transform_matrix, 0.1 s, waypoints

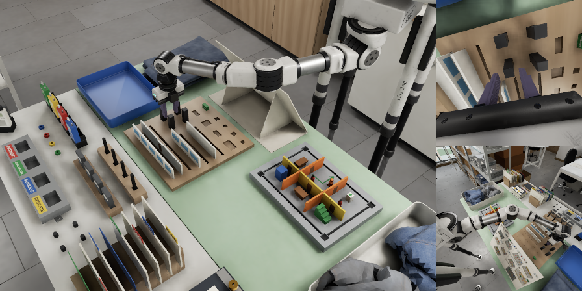R 683 -504 98, 0 -1 -100, -97 24 -1, 37. Base. Camera 1493 402 1138, -54 -45 -71, -64 77 0
matrix: -0.242 -0.970 0.004 0.683 -0.970 0.242 -0.009 -0.504 0.008 -0.006 -1.000 0.098; gripper: 0.037
base: 0.000 0.000 0.000

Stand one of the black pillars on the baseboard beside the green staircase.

matrix: -0.233 -0.972 0.003 0.685 -0.972 0.233 -0.010 -0.503 0.009 -0.006 -1.000 0.060
base: -0.001 0.000 0.000
